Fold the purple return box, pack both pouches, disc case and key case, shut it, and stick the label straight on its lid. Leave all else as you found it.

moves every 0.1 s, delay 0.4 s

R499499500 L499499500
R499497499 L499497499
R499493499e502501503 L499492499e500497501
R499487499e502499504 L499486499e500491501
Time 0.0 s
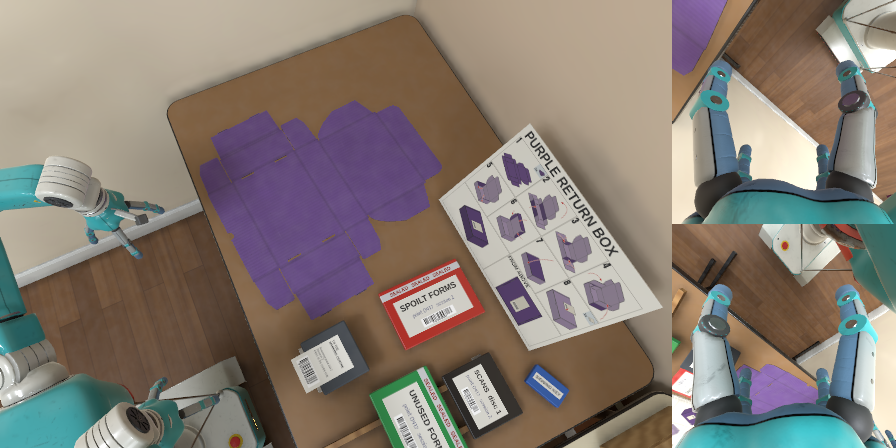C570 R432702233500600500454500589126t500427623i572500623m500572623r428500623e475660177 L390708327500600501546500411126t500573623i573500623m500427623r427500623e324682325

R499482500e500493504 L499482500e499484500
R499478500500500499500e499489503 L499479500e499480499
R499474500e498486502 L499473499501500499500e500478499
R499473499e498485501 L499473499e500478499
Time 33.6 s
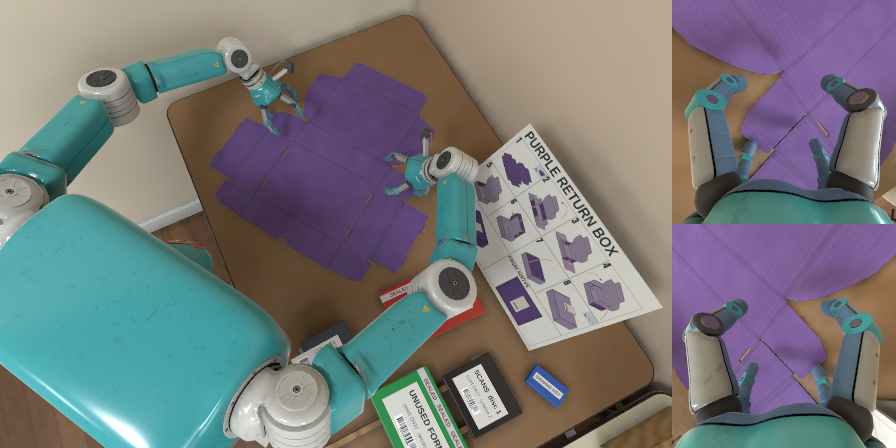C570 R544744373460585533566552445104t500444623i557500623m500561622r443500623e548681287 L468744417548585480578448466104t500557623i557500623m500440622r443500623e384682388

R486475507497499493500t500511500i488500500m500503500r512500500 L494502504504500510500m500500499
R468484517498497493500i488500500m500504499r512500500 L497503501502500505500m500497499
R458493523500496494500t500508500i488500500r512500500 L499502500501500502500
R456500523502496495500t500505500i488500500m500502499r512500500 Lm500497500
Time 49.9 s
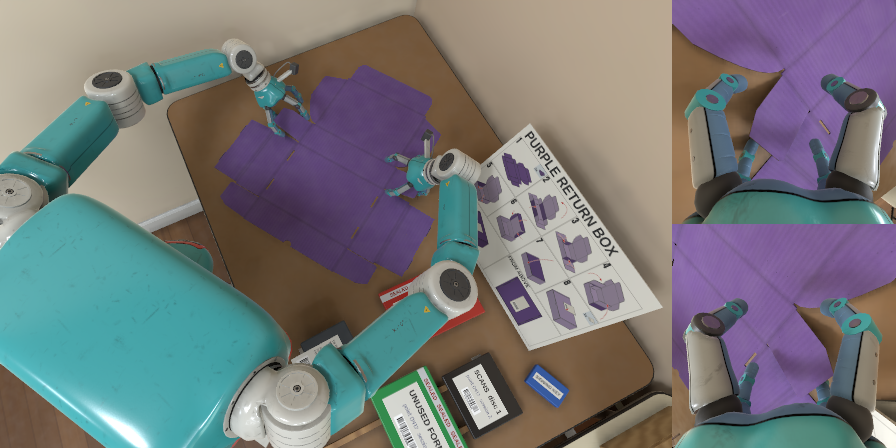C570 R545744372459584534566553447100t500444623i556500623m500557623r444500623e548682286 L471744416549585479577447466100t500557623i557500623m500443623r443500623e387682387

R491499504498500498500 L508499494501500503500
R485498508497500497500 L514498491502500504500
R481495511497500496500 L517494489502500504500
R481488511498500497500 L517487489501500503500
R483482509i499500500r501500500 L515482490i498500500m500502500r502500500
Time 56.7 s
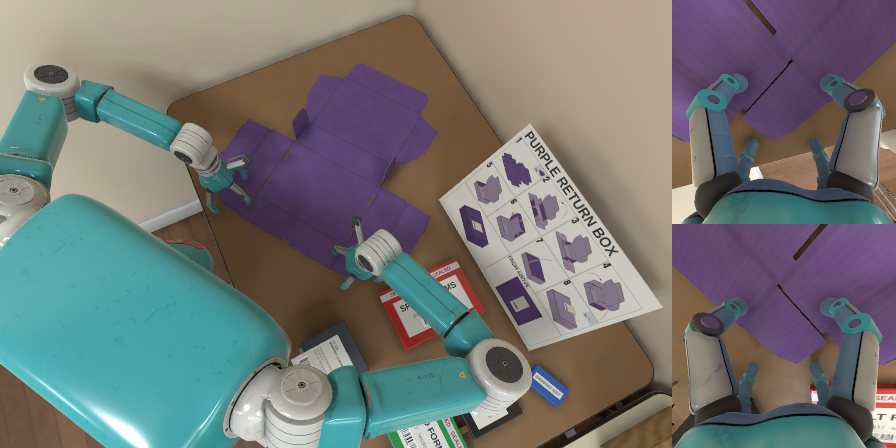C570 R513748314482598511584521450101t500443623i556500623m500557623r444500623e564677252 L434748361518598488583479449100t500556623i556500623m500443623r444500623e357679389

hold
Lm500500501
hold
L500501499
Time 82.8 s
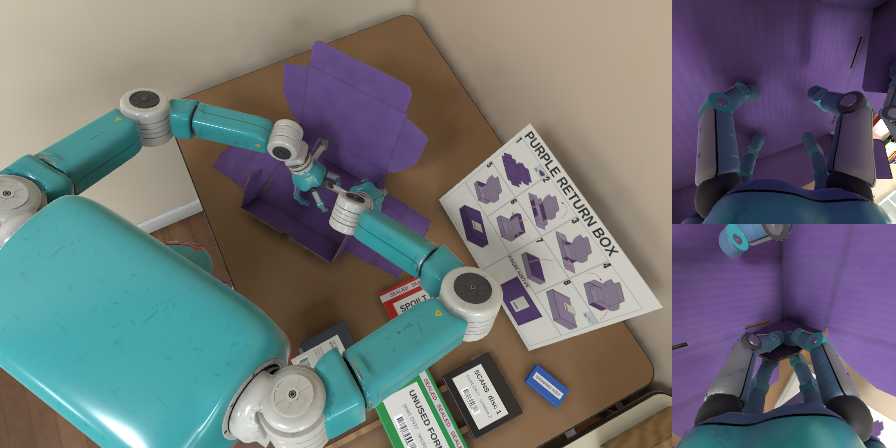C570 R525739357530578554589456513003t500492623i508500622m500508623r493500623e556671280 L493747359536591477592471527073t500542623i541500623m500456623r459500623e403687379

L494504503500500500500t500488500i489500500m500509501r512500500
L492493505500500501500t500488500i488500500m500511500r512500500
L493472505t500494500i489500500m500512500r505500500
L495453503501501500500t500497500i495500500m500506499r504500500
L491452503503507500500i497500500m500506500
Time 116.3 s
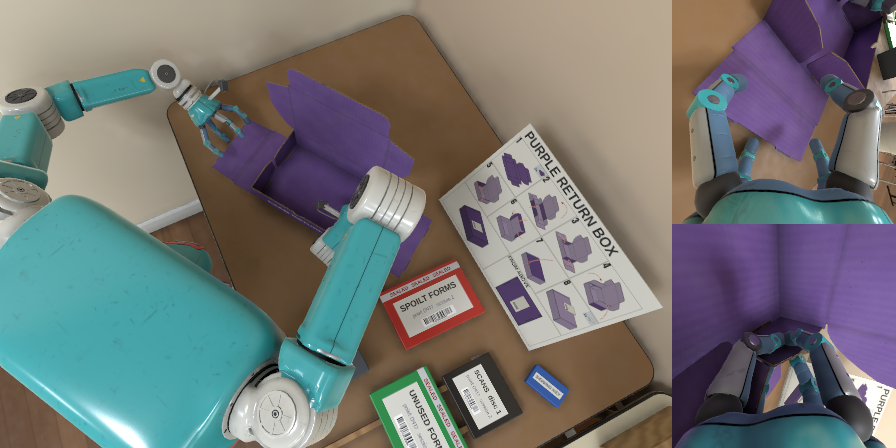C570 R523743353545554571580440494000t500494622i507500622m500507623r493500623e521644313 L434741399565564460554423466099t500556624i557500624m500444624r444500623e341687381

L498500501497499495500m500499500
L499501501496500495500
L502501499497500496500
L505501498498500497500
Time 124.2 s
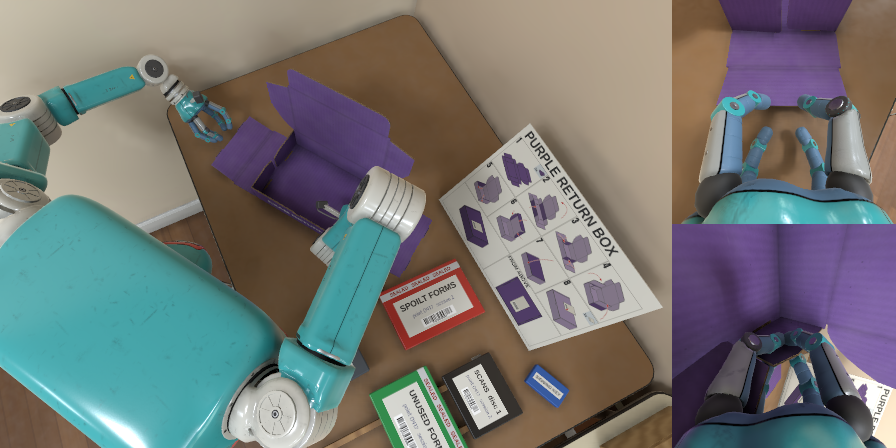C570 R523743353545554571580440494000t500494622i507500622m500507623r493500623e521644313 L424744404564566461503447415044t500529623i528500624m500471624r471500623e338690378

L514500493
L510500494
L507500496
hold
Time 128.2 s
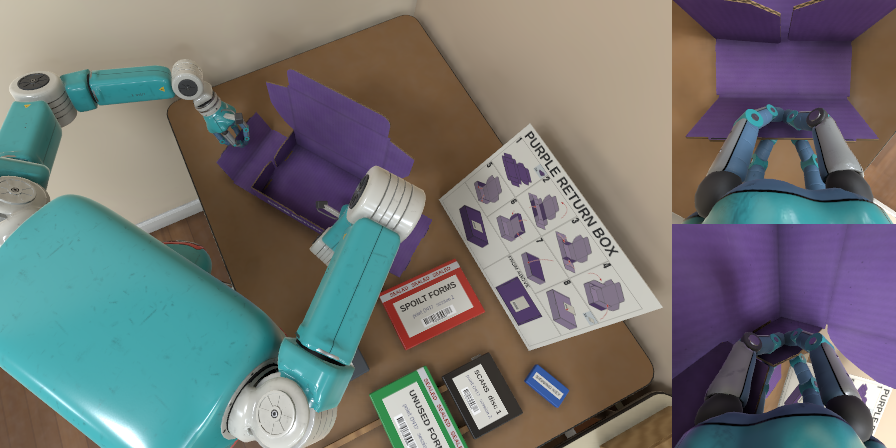C570 R523743353545554571580440494000t500494622i507500622m500507623r493500623e521645313 L440741395536590478518470406000t500506621i507500622m500492622r492500621e350682386

L515490492508500514500
L514484492505500509500
L513479493503500504500
L515478491503500504500
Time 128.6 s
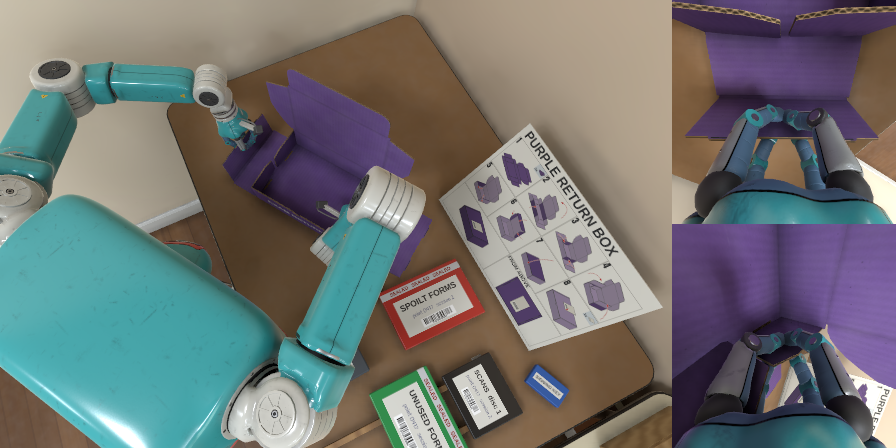C570 R523743353545554571580440494000t500494622i507500622m500507623r493500623e521645313 L442740393517598490523486404000t500506621i507500622m500492622r492500621e363677390

L518479490503500506500t501473477m501538460
L520482489503500506500
L521485488502500504500
L522488487501501502500t501473477m501538460
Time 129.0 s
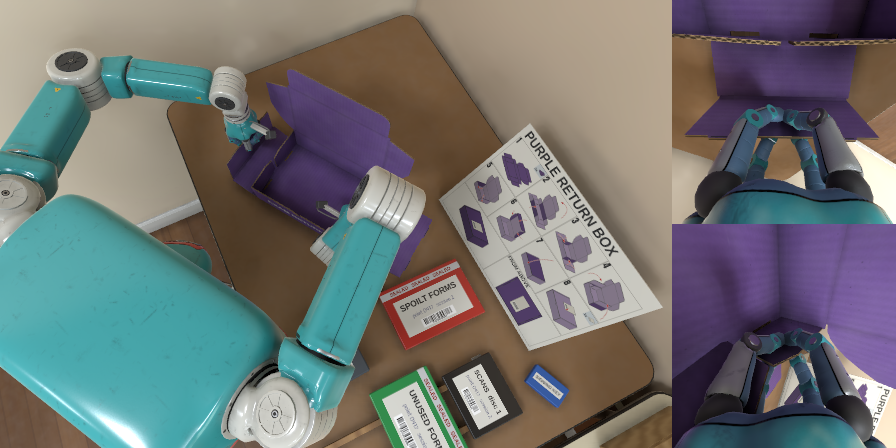C570 R523743353545554571580440494000t500494622i507500622m500507623r493500623e521645313 L446733390500600501524501403000t500506621i507500622m500492622r492500622e374672392

L523490487t501473477m501538460
L523493487500500500500t501473477i461500451m501538460
L523496487t501473477m501538460r537500462
L519498490499500499500t501473477m501538460
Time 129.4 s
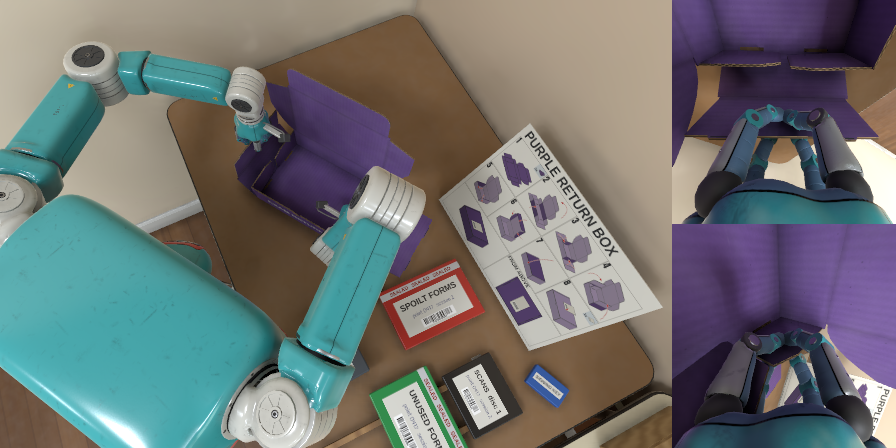C570 R523743353545554571580440494000t500494622i507500622m500507623r493500623e521645313 L453725386491599505524508403000t500506621i507500622m500492622r492500622e385668391

L513499494t501473477m502538460
L507500497t501473477m502538460
Lt501473477m502538460
Lt501473477m502538460
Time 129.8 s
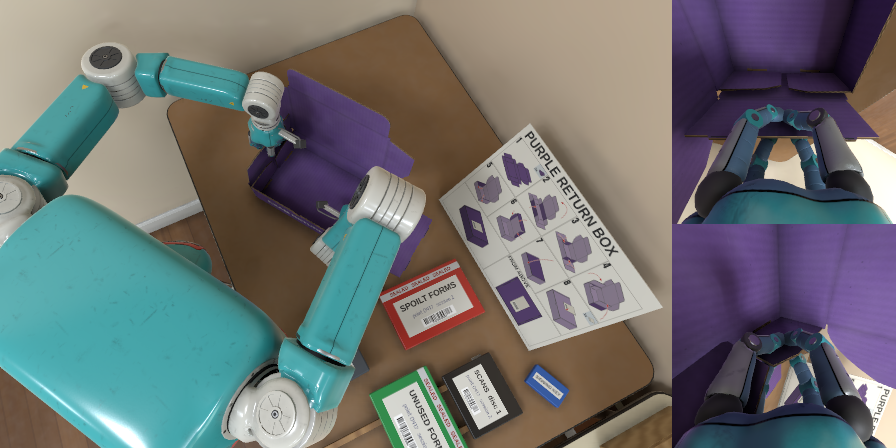C570 R523743353545554571580440494000t500494622i507500622m500507623r493500623e521645313 L461722382489599507524509403000t500506621i507500622m500492622r492500622e395666389

Lt501473477m502538460
Lt501479484i466500465m502532472r531500473
L503500499t500492496i486500491m501513493r512500493
L501500501t500501500i501500500m500499500r499500500
L496501503t500502500i502500500m500498500r498500500
L492501506499500498500t500503500i503500500m500497500r497500500
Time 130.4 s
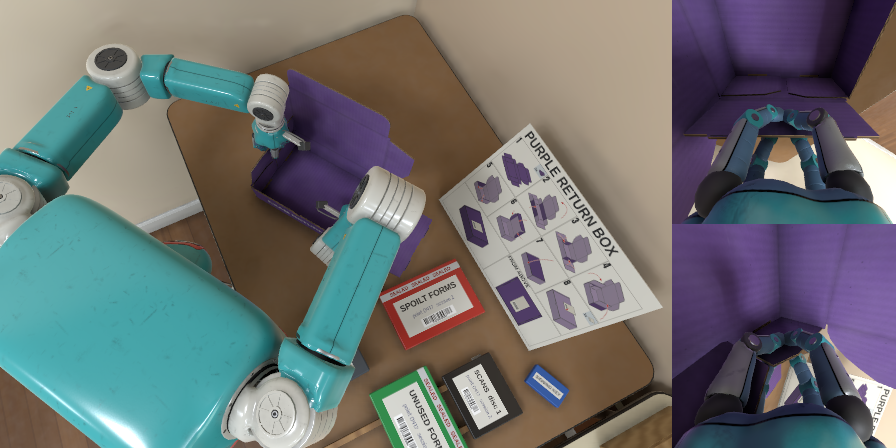C570 R523743353545554571580440494000t500494622i507500622m500507623r493500623e521645313 L463722380489599507524509403000t500506621i507500622m500492622r492500622e398666388

L491501507t500503499i503500499m500496499r496500499
L490501507t500513500i514500499m500486500r486500500
L490501507499500500500t500514501i514500500m500484501r485500501
L490500507t500505501i506500501m500495501r495500502
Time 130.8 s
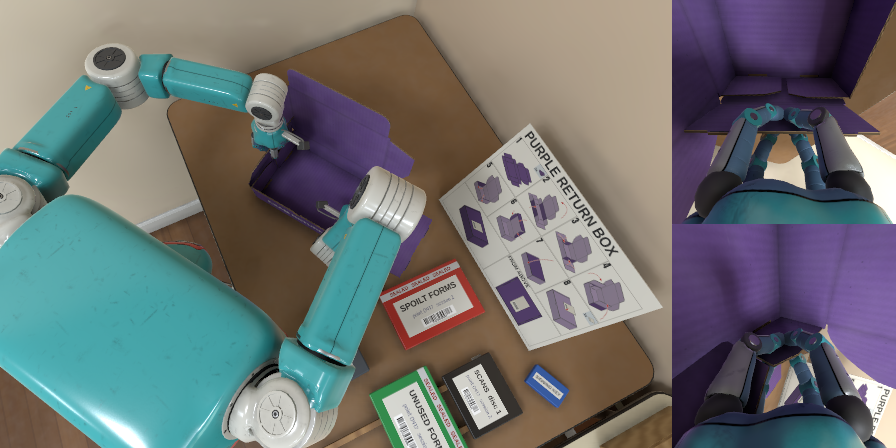C570 R523743353545554571580441494000t500494622i507500622m500507623r493500623e521644313 L463722380490599506524508403004t500508622i509500623m500491623r490500622e396666389

L490499507499500499500t500507501i508500501m500493501r492500501
L489496508498500497500t500513500i513500500m500488500r487500500
L486488509495500493500r488500500
L484481510493500488500
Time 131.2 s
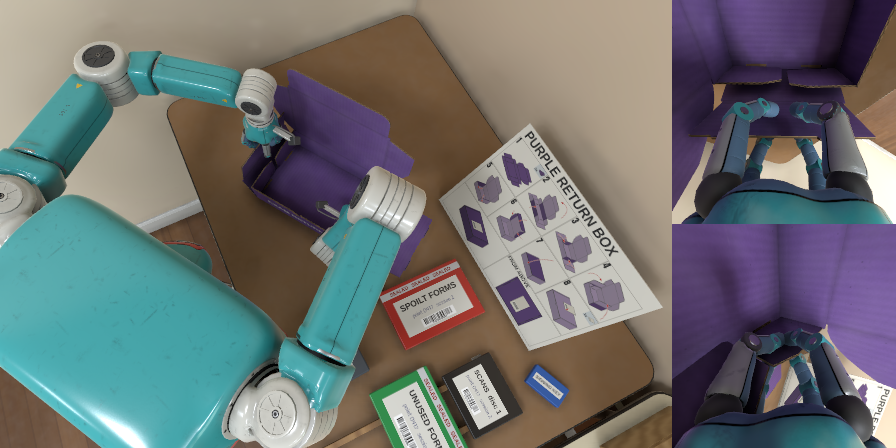C570 R523743353545554571580441494000t500494622i507500622m500507623r493500623e521644313 L458723383492599505524507403022t500517622i517500622m500483622r482500622e391666390

L484486511492500486500r498500500
L485495510491500486500
L486503510490500485500
L486507510490500485500
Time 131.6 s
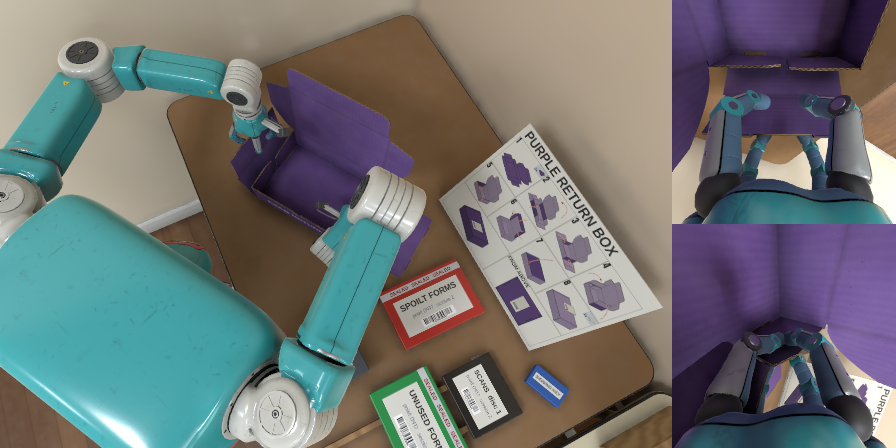C570 R523743353545554571580441494000t500494622i507500622m500507623r493500623e521644313 L452720387497600501524502403050t500532623i531500623m500469623r468500623e382665392

L486509510491500485500
L487509509491500485500
L487509509491500485500
L486509510491500485500
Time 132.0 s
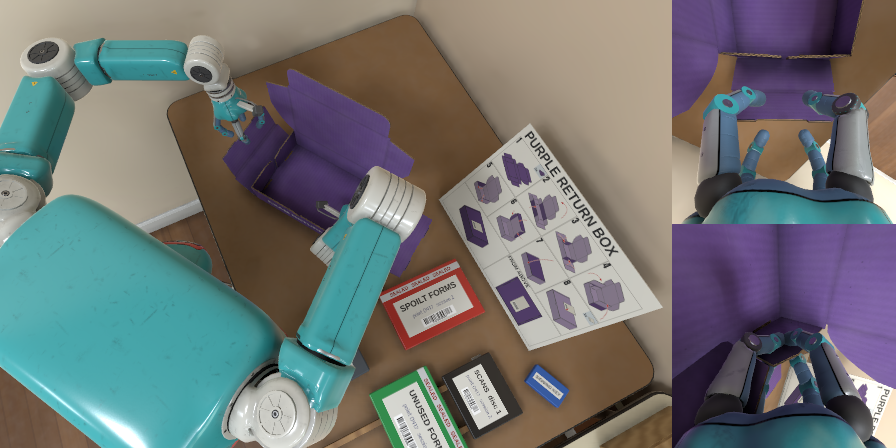C570 R523743353545554571580441494000t500494622i507500622m500507623r493500623e521644313 L446717391519597488523484404056t500535623i535500623m500465623r465500623e364667392

L486509509491501485500
L488510508491501485500
L494514505491500485500
L501517501491500486500
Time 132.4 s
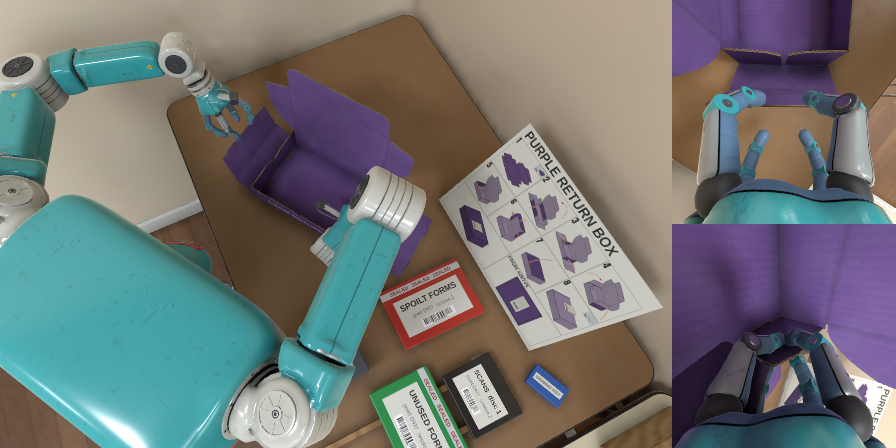C570 R523743353545554571580440494000t500494622i507500622m500507623r493500623e521644313 L440721394541588475517466407057t500535623i535500623m500465623r465500623e349673388

L504516499493500490500
L506512498496500493500
hold
hold
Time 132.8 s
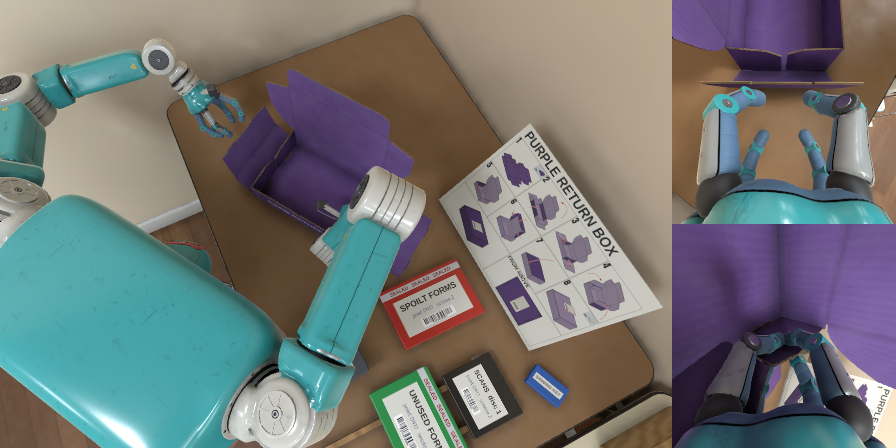C570 R523743353545554571580440494000t500494622i507500622m500507623r493500623e521644313 L435725397557574466508453412057t500535623i535500623m500465623r465500623e340681383

hold
L507502497499500500500
L514505493499500499500
L523509487499500498500
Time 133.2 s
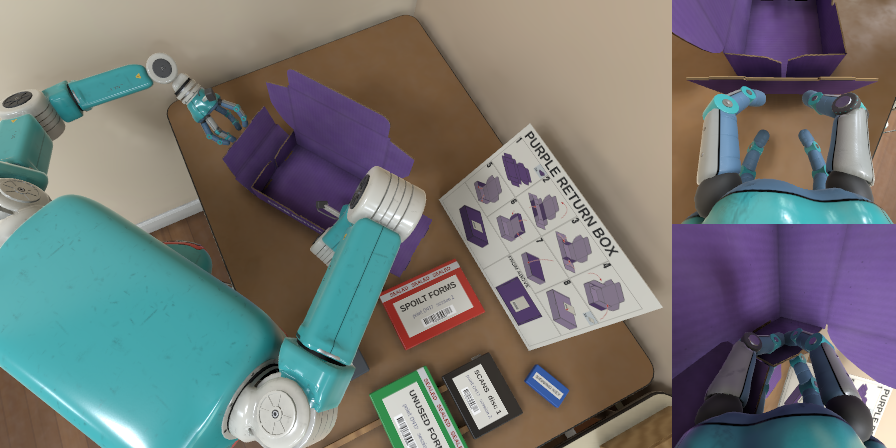C570 R523743353545554571580440494000t500494622i507500622m500507623r493500623e521644313 L437731396567562459501445417057t500535623i535500623m500465623r465500623e341688380

L529510483499500498500
L531506484498500498500
L529500488498500498500e518505503
L527498491
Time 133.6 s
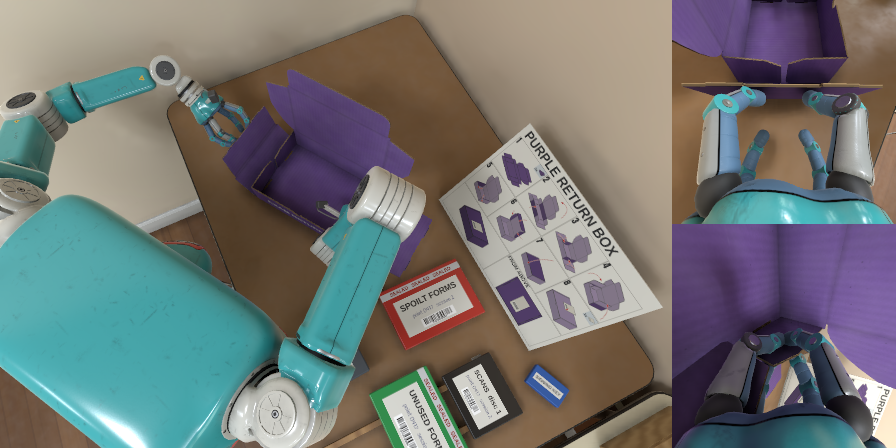C570 R523743353545554571580440494000t500494622i507500622m500507623r493500623e521644313 L440732394568561459500444417056t500535623i535500623m500465623r465500623e342690380

L525498492501499501500t500500501
L524499493503499504500
L522500495504500507500
L516502498507500512500
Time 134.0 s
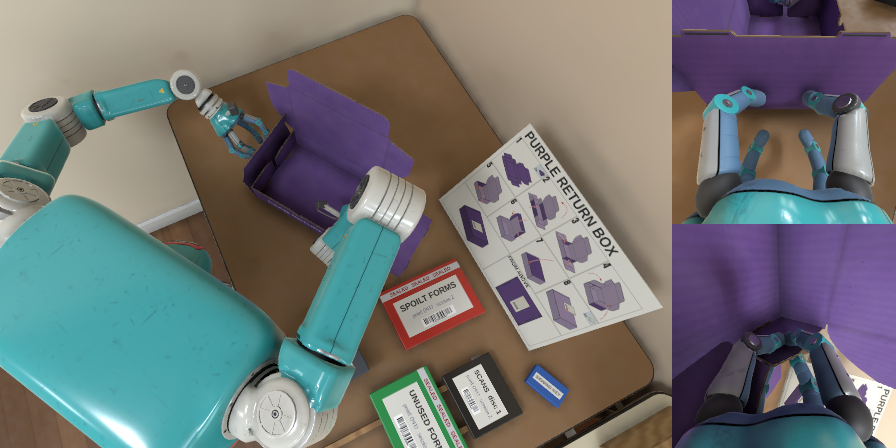C570 R523743353545554571580440494000t500494622i507500622m500507623r493500623e521644313 L451734388569558457498442418056t500535623i535500623m500465623r465500623e350694381

L511504499509500515500i501500501
L508505500510500516500
L506506500509500517500i503500502
L505506501509499518500t500500499
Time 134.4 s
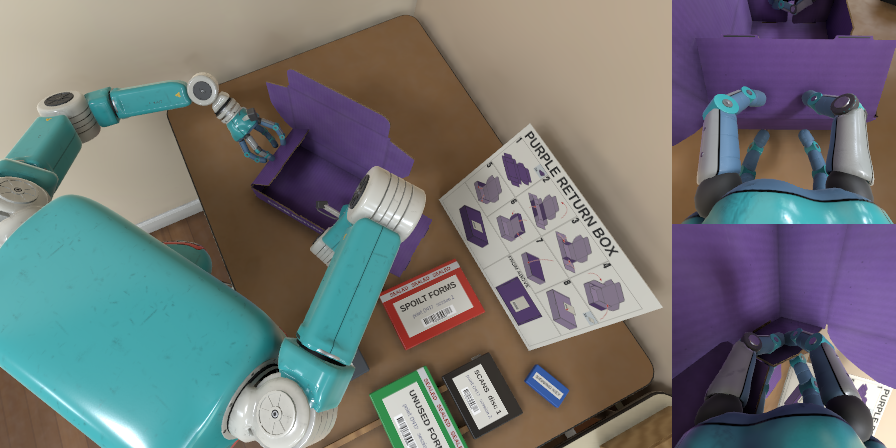C570 R523743353545554571580440494000t500494622i507500622m500507623r493500623e521645313 L462734385567563460501445417056t500535624i534500622m500465623r465500623e359692384

L505506501510499518500t500499499m500501500r501500500
L505506502510500517500
L504507502509500517500m500500501
L503508502509500517500t500495499i492500498m500507498r508500498
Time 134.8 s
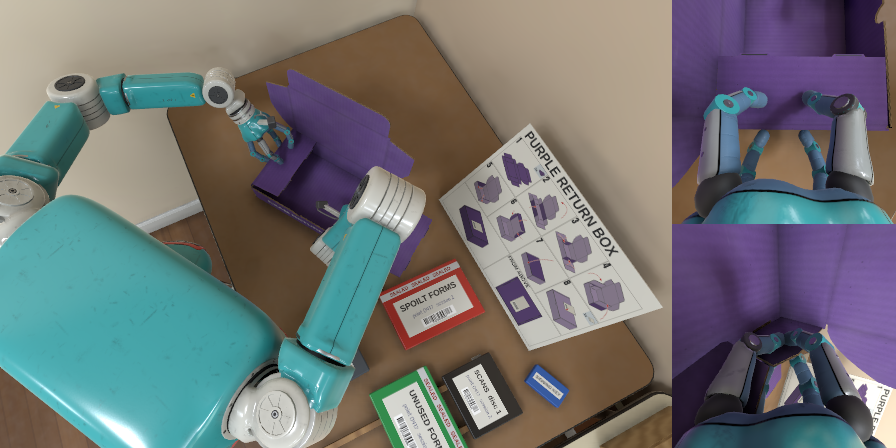C570 R523743353545554571580440494000t500494622i507500622m500507623r493500623e521645313 L466735384551581470512459410056t500535624i533500622m500465623r465500623e368684388

L503508502509500517500t500489497i483500495m500516495r516500495
L503510502508500514500t500490497i483500495m500515495r515500495
L502512501506500510500t500504502i501500501m500496502r496500502
L502512499503500507500t500508503m500492503r492500503
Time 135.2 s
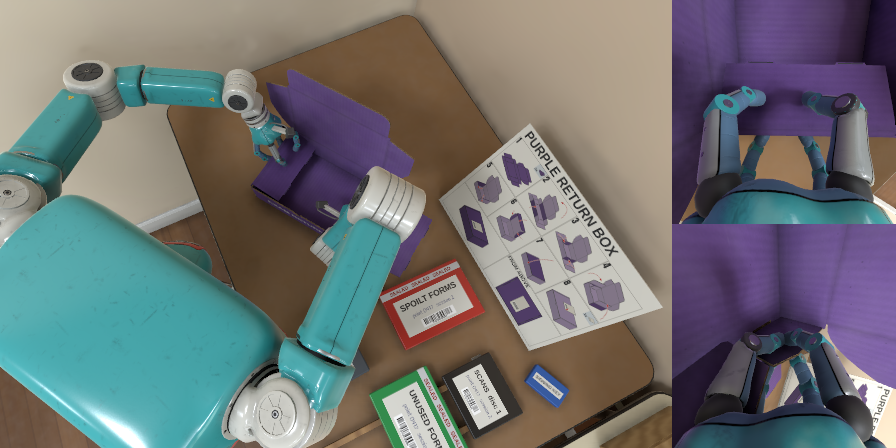C570 R523743353545554571580440494000t500494622i507500622m500507623r493500623e521645313 L467738385529594483520476405055t500534623i535500623m500466623r466500623e380678390

L502510499501500505500t500508503i507500503m500490504r491500503
Lt500503500i504500501m500494501r495500501
Lt500500499m500499500r499500500
Lm500501499r501500499
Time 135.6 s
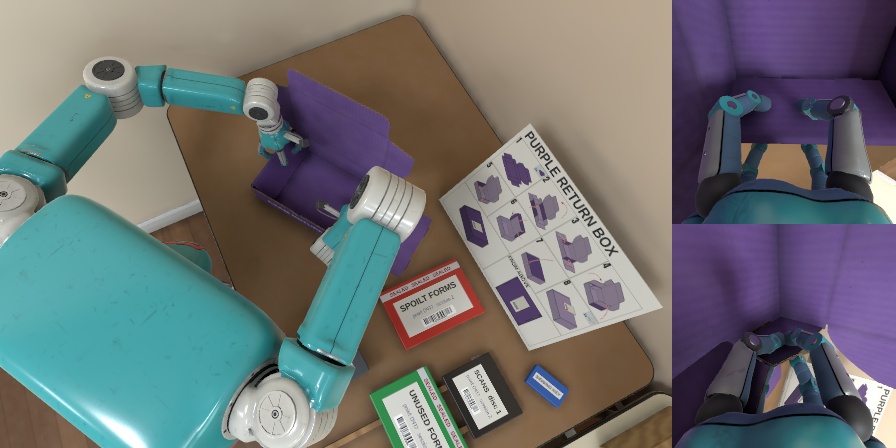C570 R523743353545554571580440494000t500494622i507500622m500507623r493500623e521645313 L468741386510599495524493403039t500526621i527500621m500474621r474500621e391675388

Lt500499500i499500500m500502499r502500499
Lt500496499i493500498m500507498r507500498
L499501502t500494499i489500498m500510498r510500498
Lm500508498
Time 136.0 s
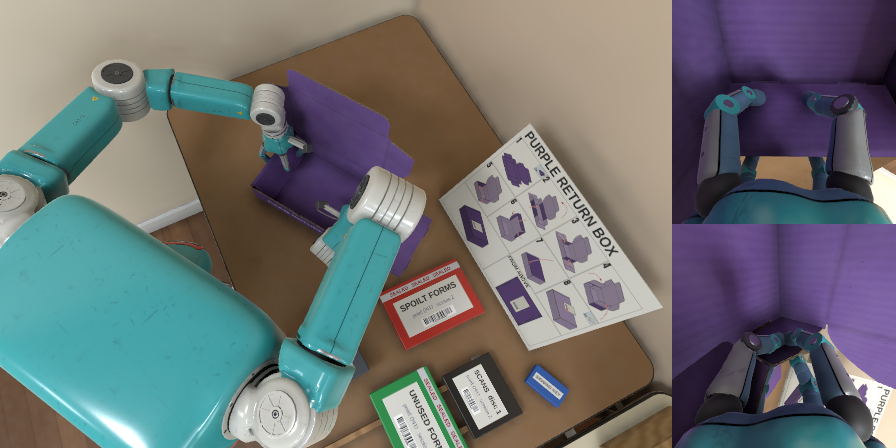C570 R523743353545554571580441494000t500494622i507500622m500507623r493500623e521644313 L468744385506600496524495403055t500534623i535500624m500465624r465500624e394675387

L499500502t500495499i490500498m500506499
L499500502t500495499i491500498m500505499r506500499
L498500502t500493498i488500496m500508498r509500497
Lt500492498i487500496m500508498r510500497
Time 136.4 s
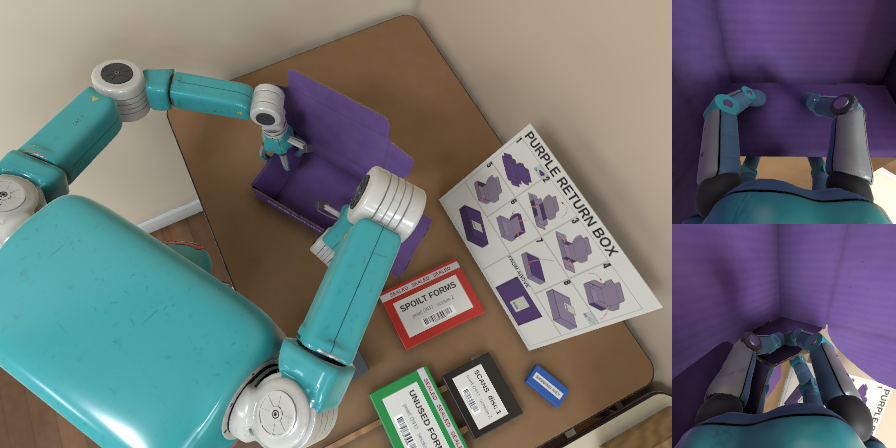C570 R523743353545554571580441494000t500494622i507500622m500507623r493500623e521644313 L468744386506600496524495403047t500531622i534500623m500471622r470500622e394675387

L499500501t500492498i487500496m500509497r510500497
L499499501t500493498i488500496m500509497r510500497
L499500502t500493498i487500496m500510497r510500497
L498500502t500492497i485500494m500510496r511500495
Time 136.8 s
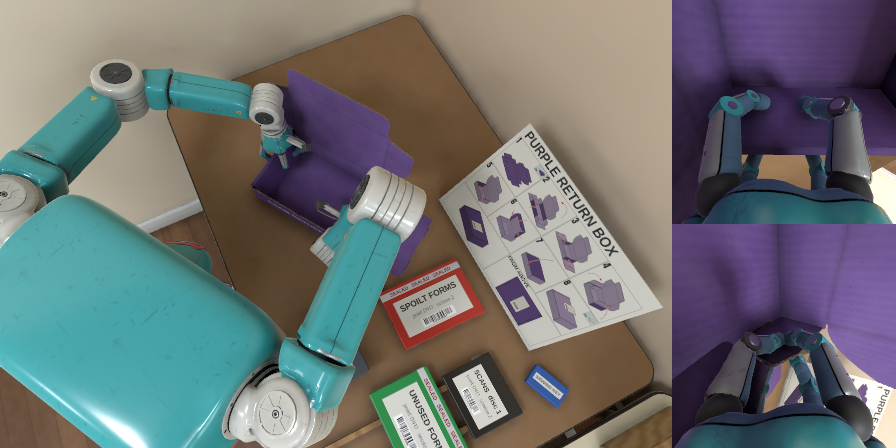C570 R523743353545554571580441494000t500494622i507500622m500507623r493500623e521644313 L467744386506600496524495403037t500526622i528500622m500477621r476500621e393675388

L498500503t500491497i484501494m500511496r512501495
L498500503t500490496i483501493m500511495r512501494
Li482501492m500512494r513501494
Lt500489495i480501491m500513493r514501493
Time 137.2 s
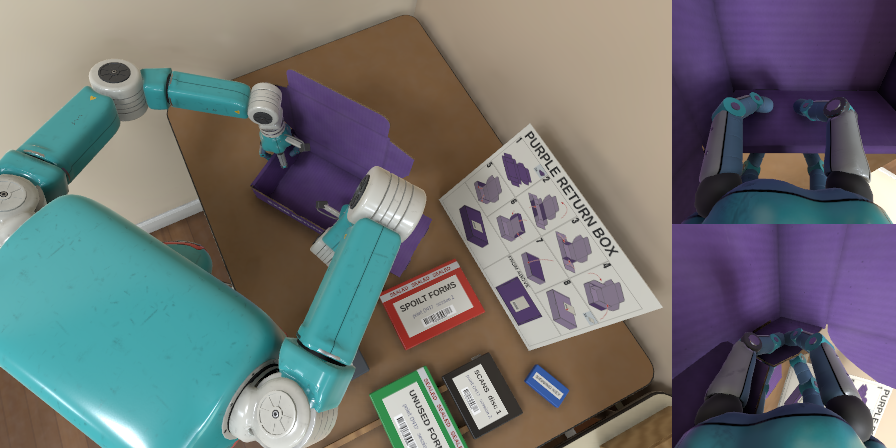C570 R523743353545554571580441494000t500494622i507500622m500507623r493500623e521644313 L466744386506600496524495403030t500523621i525500622m500480621r480500621e393675388

Lt500488494i479501490m500515492r515501492
Lt500487494i478501490m501516492r516501492
Li477501489m501517491r517501491
Lt500486493i476501487m501518490r519501490
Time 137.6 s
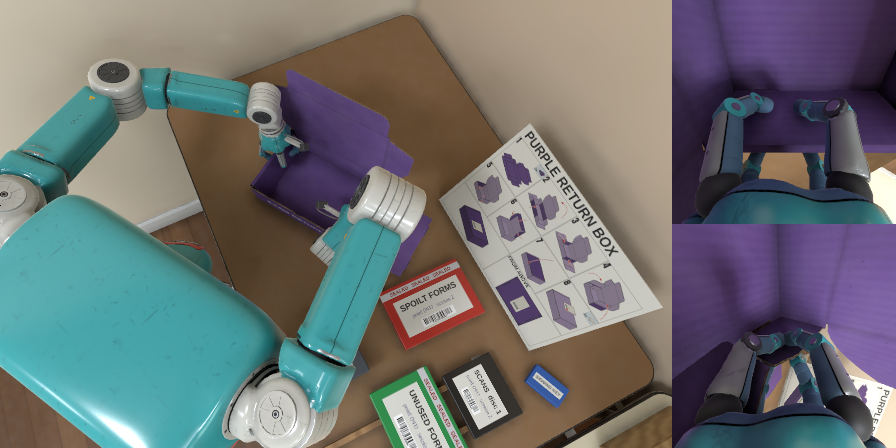C570 R523743353545554571580441495000t500494622i507500622m500507623r493500623e521644313 L466744386506600496523494403028t500522621i525500622m500481621r481500621e392675388

Lt500485493i474501487m501519490r520501490
L498500502499500498500t500484492i473501486m501520489r521501489
L498500502497500495500i472501485m501521488r522501488
L497499503494499490500t500483491i472501484m501522487r523501487
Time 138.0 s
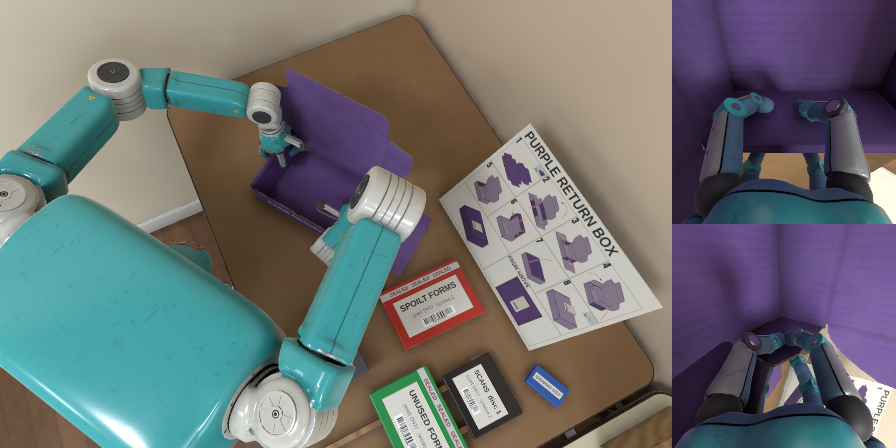C570 R523743354545554572580441495000t500494622i507500622m500507623r493500623e521644313 L466744387506600496523494403028t500522621i524500622m500481621r481500621e392675388

L497498503492499487500t500482490i471500483m500524485r524500484
L498498503492500487500
L499497502494500490500
L501498500500500500500m500520488r520500488
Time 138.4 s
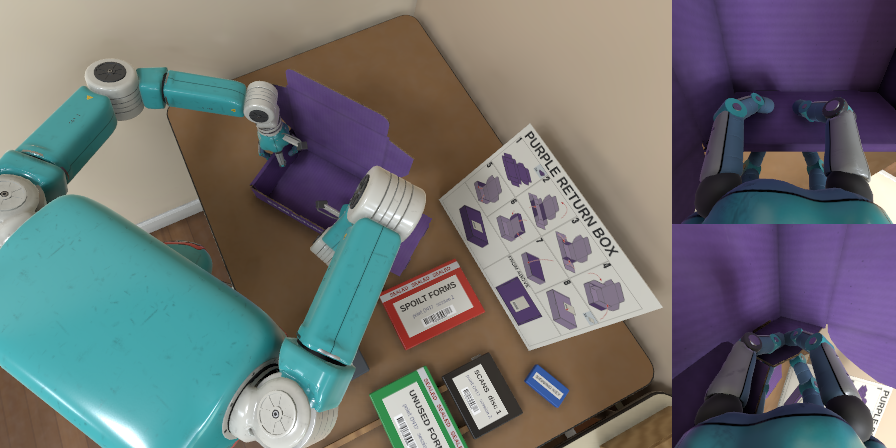C570 R523743354545554572580440495000t500494622i507500622m500507623r493500623e521644313 L466744387510599494523492403027t500522621i524500622m500481621r481500621e389676388

L503500499506500510500m500517489r517500490
L505500498509500514500t500487493i478500486m500516490r516500491
L505500498509500514500r516500490
L505500498506500511500i480500487
